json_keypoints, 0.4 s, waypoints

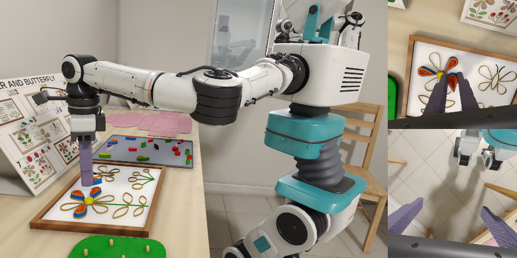R 312 -203 274, 0 0 -100, 0 100 0, 128. L 246 676 63, 0 -2 -100, 94 -35 1, 22. Base. Camera -318 856 370, 71 -65 -28, -65 -75 9
{"right": {"points": [311.7, -203.2, 393.5, 311.8, -276.9, 273.3, 311.8, -128.9, 273.7]}, "left": {"points": [245.1, 677.5, 183.2, 265.3, 668.1, 63.4, 225.9, 683.0, 63.0]}, "base": [0.0, 0.0, 0.000]}

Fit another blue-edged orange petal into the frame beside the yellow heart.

{"right": {"points": [311.8, -203.0, 393.4, 311.9, -276.8, 273.3, 311.9, -128.8, 273.5]}, "left": {"points": [227.3, 729.1, 168.0, 245.8, 725.3, 48.1, 209.4, 732.8, 48.0]}}
